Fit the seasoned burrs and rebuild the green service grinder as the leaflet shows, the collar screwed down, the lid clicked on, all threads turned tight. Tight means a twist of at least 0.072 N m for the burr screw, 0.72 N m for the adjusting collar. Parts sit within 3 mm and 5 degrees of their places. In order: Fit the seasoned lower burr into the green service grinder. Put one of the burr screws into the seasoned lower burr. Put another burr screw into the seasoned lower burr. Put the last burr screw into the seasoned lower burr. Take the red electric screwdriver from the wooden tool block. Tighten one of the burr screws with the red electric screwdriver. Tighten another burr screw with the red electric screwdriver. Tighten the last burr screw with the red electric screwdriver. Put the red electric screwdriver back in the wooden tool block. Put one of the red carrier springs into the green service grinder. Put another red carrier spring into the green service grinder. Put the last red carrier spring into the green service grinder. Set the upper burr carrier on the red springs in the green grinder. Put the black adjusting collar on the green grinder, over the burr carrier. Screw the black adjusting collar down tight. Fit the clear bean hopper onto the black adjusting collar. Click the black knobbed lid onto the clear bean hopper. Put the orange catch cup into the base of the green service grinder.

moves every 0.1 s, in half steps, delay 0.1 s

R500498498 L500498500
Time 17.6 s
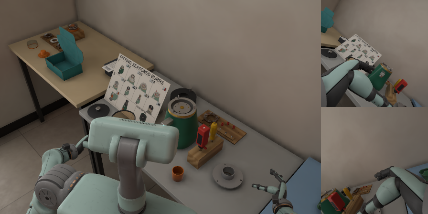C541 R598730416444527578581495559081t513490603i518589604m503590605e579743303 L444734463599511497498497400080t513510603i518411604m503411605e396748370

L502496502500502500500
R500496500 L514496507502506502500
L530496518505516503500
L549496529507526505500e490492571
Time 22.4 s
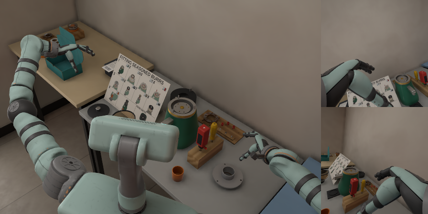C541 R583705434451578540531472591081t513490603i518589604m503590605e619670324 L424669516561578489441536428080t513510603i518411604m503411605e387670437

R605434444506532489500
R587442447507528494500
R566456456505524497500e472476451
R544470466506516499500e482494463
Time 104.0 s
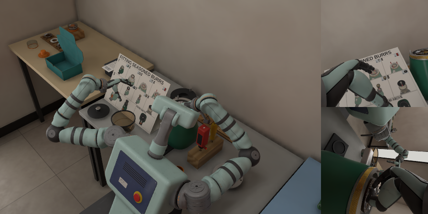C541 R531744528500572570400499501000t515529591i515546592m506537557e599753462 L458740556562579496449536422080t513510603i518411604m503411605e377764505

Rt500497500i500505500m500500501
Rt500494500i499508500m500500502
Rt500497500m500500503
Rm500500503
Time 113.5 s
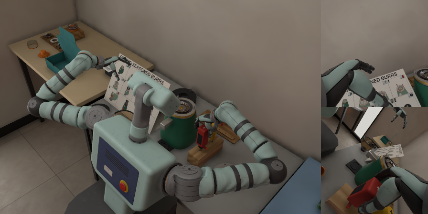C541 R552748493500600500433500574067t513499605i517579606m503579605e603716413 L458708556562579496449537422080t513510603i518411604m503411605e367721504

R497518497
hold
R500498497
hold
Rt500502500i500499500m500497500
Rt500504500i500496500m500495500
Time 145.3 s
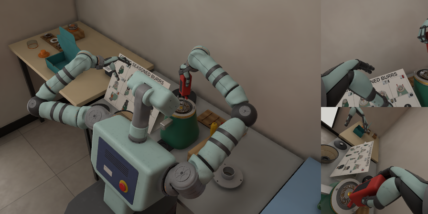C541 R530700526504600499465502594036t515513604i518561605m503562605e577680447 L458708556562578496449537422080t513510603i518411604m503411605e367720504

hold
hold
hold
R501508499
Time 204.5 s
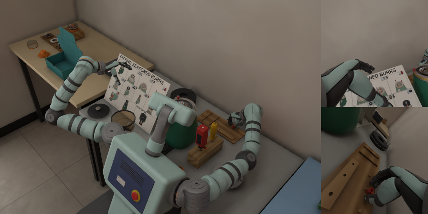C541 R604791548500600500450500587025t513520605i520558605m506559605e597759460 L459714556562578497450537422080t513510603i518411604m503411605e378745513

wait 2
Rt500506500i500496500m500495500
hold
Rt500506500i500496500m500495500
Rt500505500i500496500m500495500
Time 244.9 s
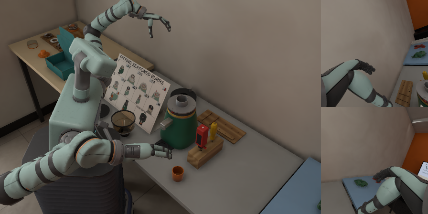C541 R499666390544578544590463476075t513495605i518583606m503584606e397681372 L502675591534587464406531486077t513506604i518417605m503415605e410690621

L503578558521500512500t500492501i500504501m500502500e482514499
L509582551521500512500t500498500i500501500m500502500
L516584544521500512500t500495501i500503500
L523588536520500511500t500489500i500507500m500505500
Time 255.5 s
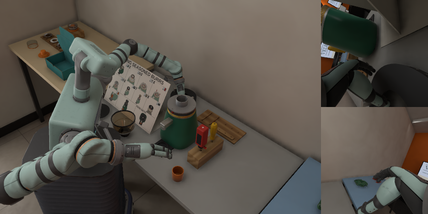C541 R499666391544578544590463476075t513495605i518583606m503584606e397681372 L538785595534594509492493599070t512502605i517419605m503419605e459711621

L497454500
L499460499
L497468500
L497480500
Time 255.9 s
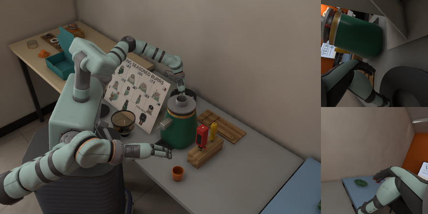C541 R499666390544578544590463476075t513495605i518583606m503584606e397681372 L538777594534594509492493599070t512502605i517419605m503419605e457708621

hold
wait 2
Lm500501500
Lt500502500i499497500m500510499
Lt500505499i497494499m501532486
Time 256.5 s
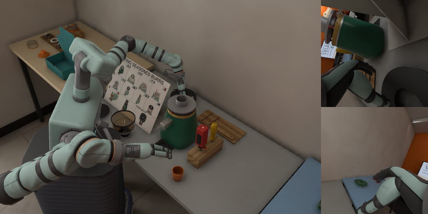C541 R499666391544578544590463476075t513495605i518583606m503584606e397681372 L538776595534594509492493599070t512502605i517419605m503420605e456707622

Lt500507499i496493499m502541467
Lt501506499m502529462
Lm501512476
hold
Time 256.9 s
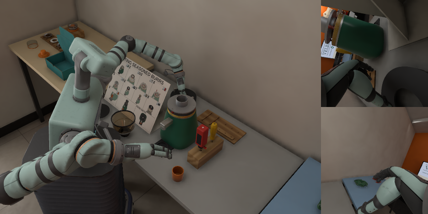C541 R499666391544578544590463476075t513495605i518583606m503584606e397681372 L538776595534594509492493599060t513510603i513411604m505462567e456707622

Lm500501495
hold
L503494500500494503500t500495501i500510501
L510488501504482510500t500490501i500515501
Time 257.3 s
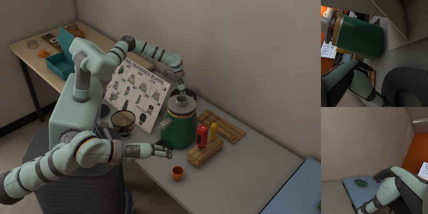C541 R499666391544578544590463476075t513495605i518583606m503584606e397681372 L538776595533594509491493599060t513510603i513412604m505463563e456707622

L514486503506472514500t500488501i500514501
L517484502506470517500t500488500i500506500
L520486502506472517500t500489500i500506500
L520488502507472515500t500499500i500503500
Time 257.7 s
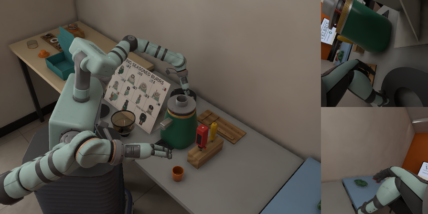C541 R499666390544578544590463476075t513495605i518583606m503584606e397681372 L542773596518596519471486595036t513494605i513428605m505463562e461705619

L521488501507470515500t500492500i500512499m500500498
L521490504507470515500t500497500i500502500m501500500
L520494502507470515500t500493500i500507500m500500499e538496478
L518496501506470517500t499500500i500496501m500500501e538494475
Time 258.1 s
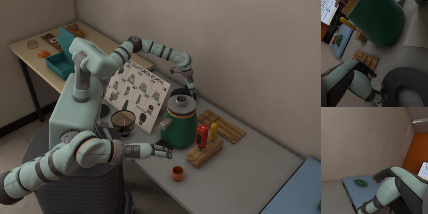C541 R499666391544578544590463476075t513495605i518583606m503584606e397681372 L546772597500596527452477585027t513489605i513435605m506463562e468705615

L518496501506472517500t500501500i500496500
L518500501507472515500
L517502502507470515500
L514504503507470515500
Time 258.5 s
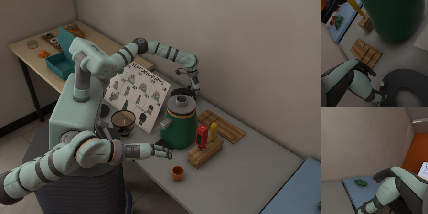C541 R499666390544578544590463476075t513495605i518583606m503584606e397681372 L550773597484594529440467573029t513490605i513431605m505463562e474704611

L513506501507472515500
L511508500507472515500
L506508500506478511500
L500502500503490506500
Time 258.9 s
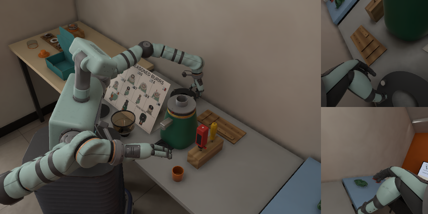C541 R499666390544578544590463476075t513495605i518583606m503584606e397681372 L552775597466590528431456557030t513490605i513431605m505463562e481706605

hold
hold
hold
hold
hold
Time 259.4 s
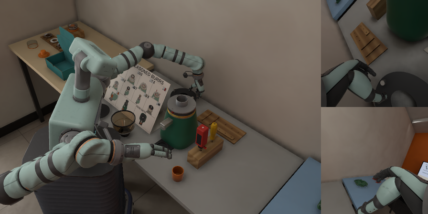C541 R499666390544578544590463476075t513495605i518583606m503584606e397681372 L552775597464589528430455555030t513490605i513431605m505463562e483706604

L499498501
hold
L497498500
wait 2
L496516499
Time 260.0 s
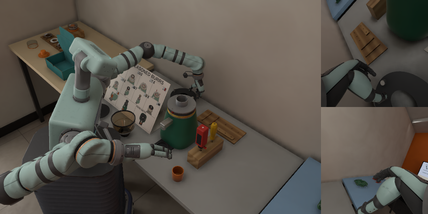C541 R499666390544578544590463476075t513495605i518583606m503584606e397681372 L552775597464589528430455555030t513490605i513431605m505463562e483706604

L496532499500502500500
L497536497
L499534499499502499500
L497530500
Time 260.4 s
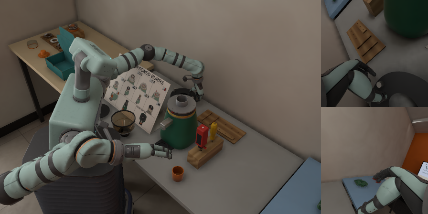C541 R499666390544578544590463476075t513495605i518583606m503584606e397681372 L552782597465589529431455556030t513490605i513431605m505463562e483709603

L497524500
L497512500
L497502500
hold
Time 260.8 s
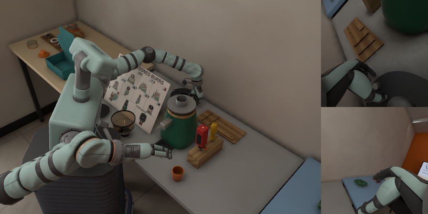C541 R499666390544578544590463476075t513495605i518583606m503584606e397681372 L552787597465589528431455556030t513490605i513431605m505463562e484713603

hold
Lt500497500i500503500
Lt500495500i500505500
Li500505500
Lt500495500i500505500
Lt500495500i500505500
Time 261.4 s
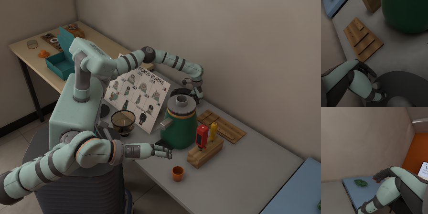C541 R499666390544578544590463476075t513495605i518583606m503584606e397681372 L552787597465589528431455556023t513486605i513436605m505463562e484713603

Li500505500
Lt500495500i500505500
Lt500495500i500505500
Lt500495500i500505500
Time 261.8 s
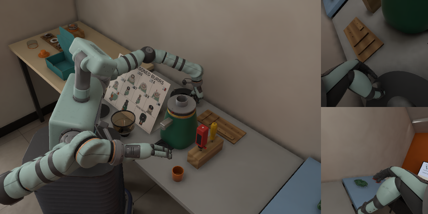C541 R499666390544578544590463476075t513495605i518583606m503584606e397681372 L552787597465589528431455556016t513481605i513441605m505463562e484713603

Lt499500500i500505500
Lt500495499i500504499
Lt500488497i501510497m500500498
Lt501481494i502516494m500500497
Li502516494
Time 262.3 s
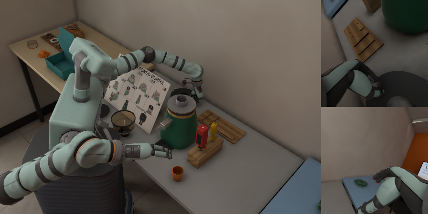C541 R499666390544578544590463476075t513495605i518583606m503584606e397681372 L552787597465589528431455556011t513478605i513445605m505463561e484713603

Lt501483495i503517494m500500497
hold
Lm500500497
hold
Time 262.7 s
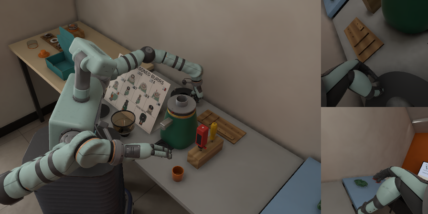C541 R499666390544578544590463476075t513495605i518583606m503584606e397681372 L552787597466590528430456557009t513476604i514445605m505463558e484713603

hold
L499484499m500500498e507488493
L499468499501500501500
L499452499
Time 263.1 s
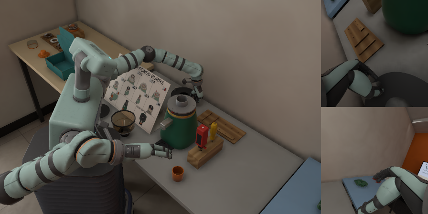C541 R499666391544578544590463476075t513495605i518583606m503584606e397681372 L552784597465590528431455556009t513476604i514445605m505463555e484710603

L499438496m500500498
L498416487501498501500
L499400475501496501500
L504396465501496501500
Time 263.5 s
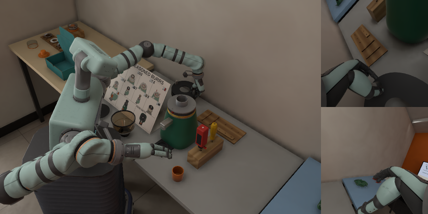C541 R499666391544578544590463476075t513495605i518583606m503584606e397681372 L552768594465590528430456555009t513476604i514445605m505463553e482702604

L503398456501496501500
L502402446501494501500e507456479
L502406441500494503500e514454471
L502410435499494501500e516458466
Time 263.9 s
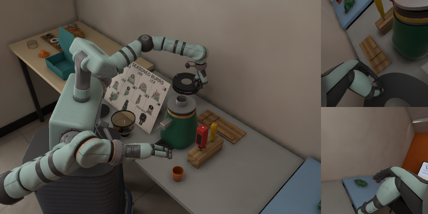C541 R499666391544578544590463476075t513495605i518583606m503584606e397681372 L553750585464589527428455553009t513476604i514445605m505463553e482695602

L503414431500494500500e516462463
L501418426501494501500e520464456
L500422422501494501500t503485495m500499499e517464453
L500426419501494501500e516464449
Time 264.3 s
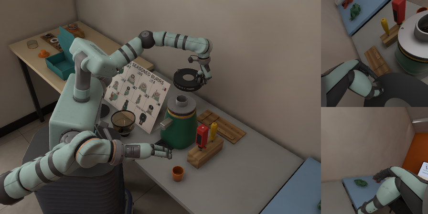C541 R499666390544578544590463476075t513495605i518583606m503584606e397682372 L554732569463589525426455550009t513476604i514445605m505463553e484686595

L497430417501492501500
L494434414500490500500
L491440411500490500500
L487450407500488503500
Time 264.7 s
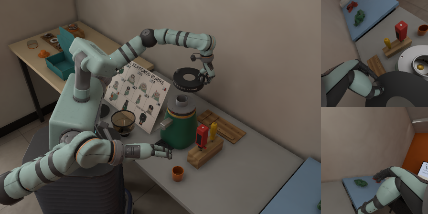C541 R499666390544578544590463476075t513495605i518583606m503584606e397681372 L554717550462590523422456544009t514476604i514445605m505462552e487678584

L483462406500486503500
L474488417500484500500
L468512436500482500500e494482480
L470526468500484500500
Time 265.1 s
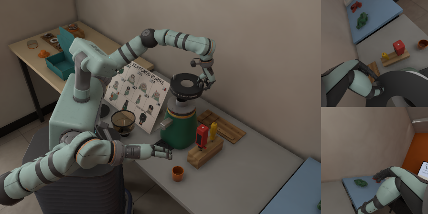C541 R499666390544578544590463476075t513495605i518583606m503584606e397681372 L550713530459589519418455535009t515476604i514445605m505462552e489672574

L477530492499488501500
L487520502499494501500
hold
Lt499485495
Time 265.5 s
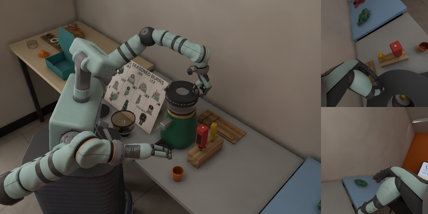C541 R499666390544578544590463476075t513495605i518583606m503584606e397682372 L546718527458590515415456529009t515476604i514445605m505462552e487671575

hold
hold
hold
L497496506500500503500
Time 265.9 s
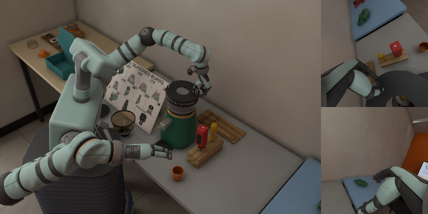C541 R499666390544578544590463476075t513495605i518583606m503584606e397682372 L546718527458590515415455529009t514476604i514445605m505462552e487671575

hold
hold
hold
L493508502501500496500
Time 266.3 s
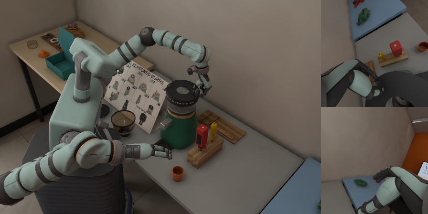C541 R499666390544578544590463476075t513495605i518583606m503584606e397682372 L546718528457589515416455530009t514476604i514445605m505462552e487671575

L492520503500500492500
L494528506
L497530503
L499530501
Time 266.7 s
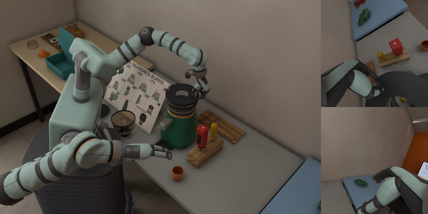C541 R499666390544578544590463476075t513495605i518583606m503584606e397682372 L546724528461591515414458530009t513476604i514445605m505462552e487672578

L499530501
L496528501
L496524501
L497518503
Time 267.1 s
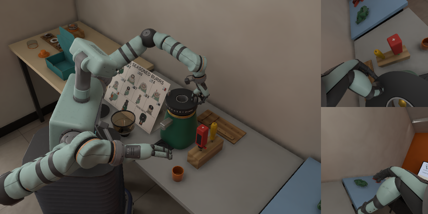C541 R499666390544578544590463476075t513495605i518583606m503584606e397682372 L546731528461591515414458530009t513476604i514445605m505462552e488675579

L497512503
L497510503
L499508501
hold
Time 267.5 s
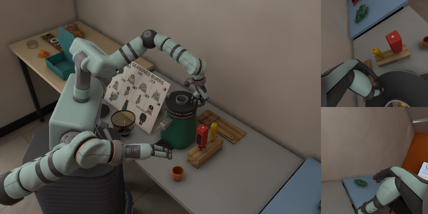C541 R499666390544578544590463476075t513495605i518583606m503584606e397682372 L546735528461591515414458530009t513476604i514445605m505462552e489677580

L496498501
hold
Lt502486496
L496496501500500500500t501489497i501513496
Lt500496499i500505499
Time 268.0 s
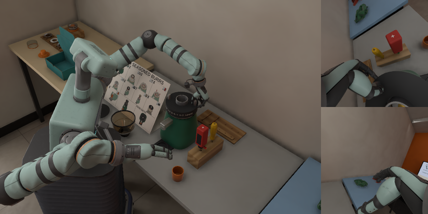C541 R499666390544578544590463476075t513495605i518583606m503584606e397682372 L546736528461591515414459530009t513475604i514445605m505462552e489677580

Lt500501500i500499500
Li501499500
Lt500502500i501499500
L497498503t500503500i500499500
Lt500507500i500495500m500500502
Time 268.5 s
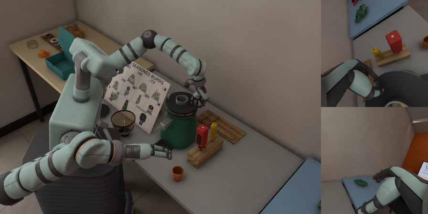C541 R499666390544578544590463476075t513495605i518583606m503584606e397682372 L546736528461591515414459530013t513477604i514441605m505462552e489677580

Lt500510501i500490500m500501505
Lt500509501i500491500
Li499496500m500500505
Lt500503500m500500505
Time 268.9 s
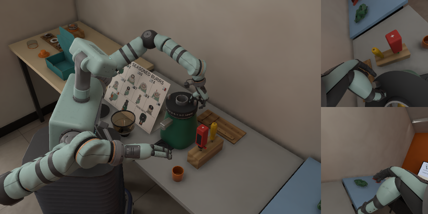C541 R499666390544578544590463476075t513495605i518583606m503584606e397682372 L546736528461591515414458530026t513487605i513432605m505463557e489677580

Lm500500504
Lm500500503
hold
hold
L499480501
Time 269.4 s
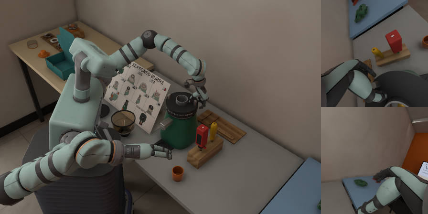C541 R499666390544578544590463476075t513495605i518583606m503584606e397682372 L546736528461591515414458530028t513489605i513432605m505463562e489677580

L499462501
L497454503
L496454501
L499458501
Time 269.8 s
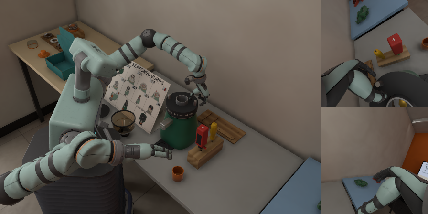C541 R499666390544578544590463476075t513495605i518583606m503584606e397682372 L546728528461591515414458530028t513489605i513432605m505463562e488674579

L499468501
L499482501
hold
hold
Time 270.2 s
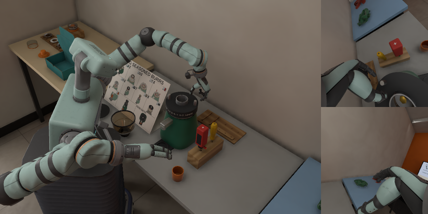C541 R499666390544578544590463476075t513495605i518583606m503584606e397682372 L546723528461591515414458530028t513489605i513432605m505463562e487673578

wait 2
Lt504499500i500497500m500500501
Lt525485498i501484498m499501513
Lt542466488i504467491m498476538
Lt540449473i506459483m498431536
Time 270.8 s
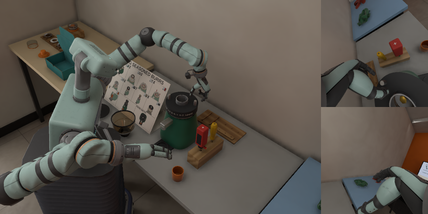C541 R499666390544578544590463476075t513495605i518583606m503584606e397682372 L546723528461591515414458530024t538476603i514416603m504462580e487673578

Lt515443463i507469483m499415511
Lt494454468i506481486m500436488
Lt487474482i504490491m501473485
Lt495493494i501498498m500494495
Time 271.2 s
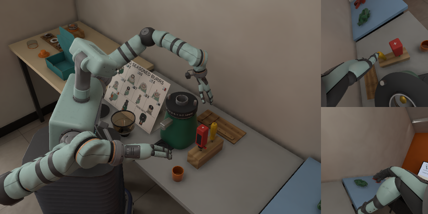C541 R499666390544578544590463476075t513495605i518583606m503584606e397682372 L546723528461591515414458530025t556419565i521384586m503379594e487673578

L497496503t496505505i495518514m500518510
Lt493517511i492545524m500560511
Lt484528510i494567518m501577486
Lt474536501i498557507m502562463
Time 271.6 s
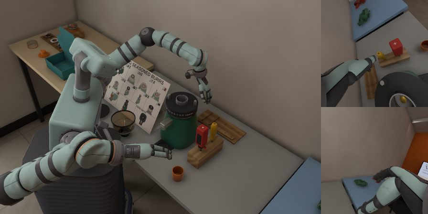C541 R499666390544578544590463476075t513495605i518583606m503584606e397682372 L546723528461591515414458530000t543431574i514423607m502435601e487673578

Lt476530495i500532499m503528465
Lt483520494
Lt491510498i500504499m500502494
Lt497503498m500500495
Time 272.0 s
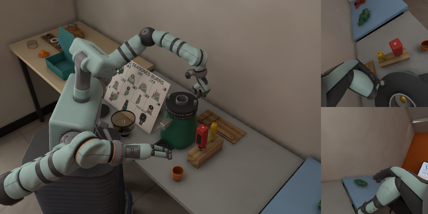C541 R499666390544578544590463476075t513495605i518583606m503584606e397682372 L546723528461591515414458530000t520460570i514454606m505463567e487673578

L497496506494504494500t498502498i500503499m500500496
L496494510486512486500i500503499e487508537
L496494516478520482500e480514553
L496496518476522479500e476518557
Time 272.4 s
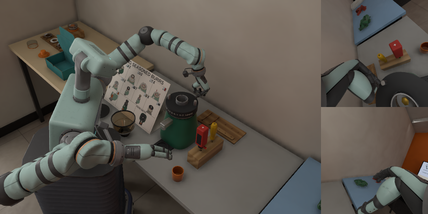C541 R499666390544578545590463476075t513495605i518583606m503584606e397682372 L546723529468594511414466538000t518462568i514459605m505463562e486673582

L495500520476520479500i500501500e477528558
L495498520476520479500e478536557
L498496520474520481500e477530550
L496498518476520482500e475530546
